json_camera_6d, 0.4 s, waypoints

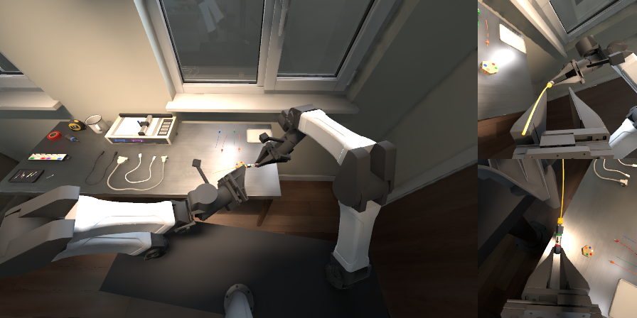R 74 18 614, -52 65 55, -36 -76 55, 13. L 4 37 560, 74 -41 54, 41 -35 -84, 42. Camera 716, 0 -58 -81
{"right": {"position": [0.074, 0.018, 0.614], "rotation": [-0.772, -0.090, -0.629, -0.358, -0.756, 0.548], "gripper": 0.013}, "left": {"position": [0.004, 0.037, 0.560], "rotation": [-0.532, -0.842, 0.092, 0.415, -0.353, -0.838], "gripper": 0.042}}

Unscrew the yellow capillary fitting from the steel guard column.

{"right": {"position": [0.074, 0.019, 0.614], "rotation": [-0.772, -0.089, -0.629, -0.357, -0.759, 0.545], "gripper": 0.003}, "left": {"position": [0.007, 0.030, 0.585], "rotation": [-0.539, -0.835, 0.111, 0.386, -0.362, -0.848], "gripper": 0.035}}
